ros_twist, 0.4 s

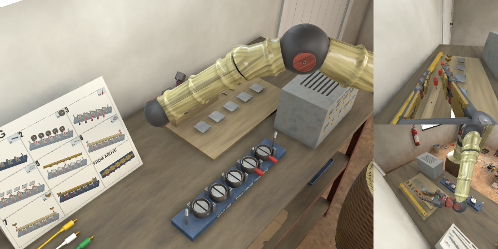R 710 284 972, 46 -82 -35, -87 -49 -1, 30. Base. Camera -99 910 1740, 60 -44 -67, -59 -81 0

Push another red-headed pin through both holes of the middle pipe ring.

twist: {linear: {x: 0.008, y: -0.001, z: -0.051}, angular: {x: 0.00, y: 0.00, z: 0.00}}
gripper: {position: 0.024}
cmd_vel: {linear: {x: 0.000, y: 0.000}, angular: {z: 0.000}}
